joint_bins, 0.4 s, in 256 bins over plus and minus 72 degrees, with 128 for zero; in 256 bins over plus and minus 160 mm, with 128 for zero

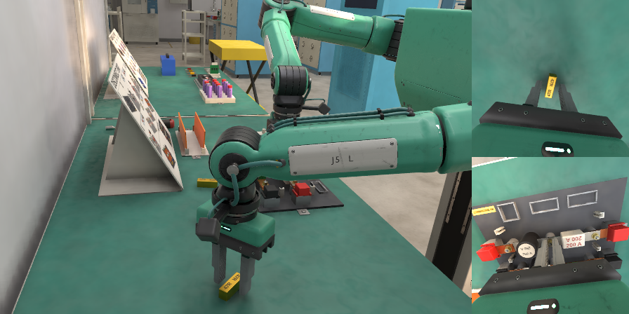R joints 100 16 -112 101 -84 69 81, 528 -2 848, 0 0 -100, -2 100 0, 9. L joints 85 40 -96 60 91 -80 -115, 742 383 822, 0 0 -100, 70 -71 0, 36. Torso joints 570. Base. Camera 863 861 1229, -22 -90 -38, -97 22 4

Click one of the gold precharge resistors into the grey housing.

130 127 125 128 130 125 211 0 128 128 128 128 128 128 128 84 129 128 128 128
